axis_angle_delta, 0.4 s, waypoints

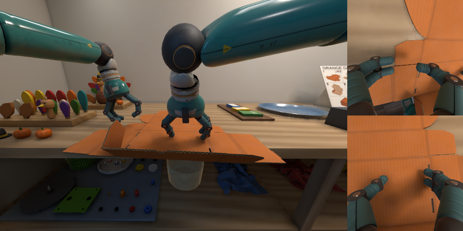R 527 -41 921, 48 -10 -87, -11 -99 6, 77, tips 0 -47 145, 12 47 147, -12 49 146. L 622 175 935, -2 -27 -96, -7 -96 27, 42, tips 0 30 129, 12 -29 131, -12 -29 131. Base. Head 0 17. Camera 200 0 1079, 96 0 -29, 0 -100 0

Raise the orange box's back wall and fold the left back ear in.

right position: -0.1 -0.3 -1.6; rotation: -0.60 0.78 0.17 1.4; gripper: 7.7; thumb: 0.0 -0.1 0.1; index: 0.0 0.0 0.0; middle: 0.0 -0.3 0.1
left position: 0.2 0.0 -0.4; rotation: 0.92 -0.37 0.15 0.1; gripper: 4.1; thumb: 0.0 0.0 0.0; index: 0.0 0.1 0.0; middle: 0.0 0.0 -0.1
base: 0.0 0.0 0.0
head: 0.2 0.1
